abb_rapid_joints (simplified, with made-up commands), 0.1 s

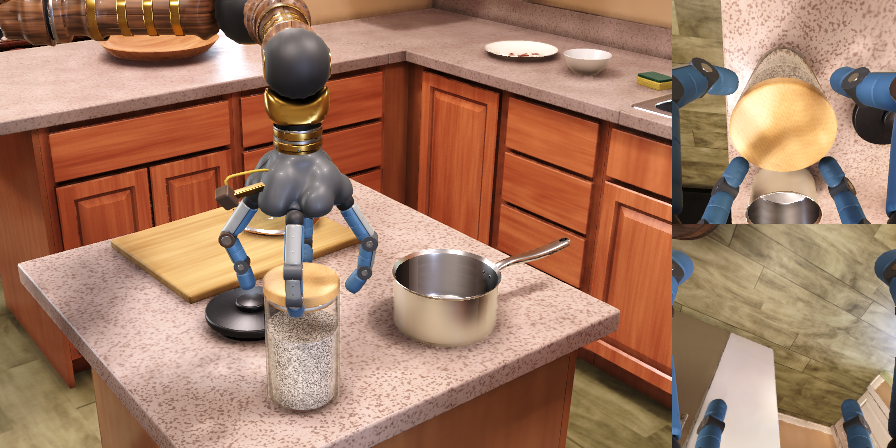R joints -41 106 72 118 74 99 140, 563 -370 367, 9 5 -100, 77 -64 4, 195, tips 0 -110 179, 109 0 179, 0 109 179, -109 0 179. L joints 37 91 -88 89 91 -92 80, 756 178 180, 0 0 -100, -88 -48 1, 115, tips 0 67 178, 66 0 178, 0 -68 178, -67 0 179. Torso joints 380. Camera 1319 -663 708, -47 78 -41, 86 52 0
T_ROB_R: MoveAbsJ [-41.3,105.6,72.3,118.1,73.6,99.4,140.0], v10, fine, tool0;
T_ROB_R: g_MoveTo 195.4;
T_ROB_R: Set_thumb [0.0,-109.6,178.9];
T_ROB_R: Set_index [109.4,0.0,179.0];
T_ROB_R: Set_middle [0.0,109.4,179.0];
T_ROB_R: Set_ring [-109.4,0.0,179.0];
T_ROB_L: MoveAbsJ [36.9,90.5,-88.3,88.7,90.6,-91.6,80.2], v10, fine, tool0;
T_ROB_L: g_MoveTo 115.5;
T_ROB_L: Set_thumb [0.0,67.4,178.4];
T_ROB_L: Set_index [66.0,-0.3,178.3];
T_ROB_L: Set_middle [-0.3,-67.7,178.4];
T_ROB_L: Set_ring [-67.3,-0.4,178.5];
Set_torso [380.5];

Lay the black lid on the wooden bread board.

T_ROB_L: g_MoveTo 118.2;
T_ROB_L: Set_thumb [0.0,69.0,179.1];
T_ROB_L: Set_index [68.5,-0.3,179.0];
T_ROB_L: Set_middle [-0.3,-69.4,179.0];
T_ROB_L: Set_ring [-68.9,-0.4,179.3];
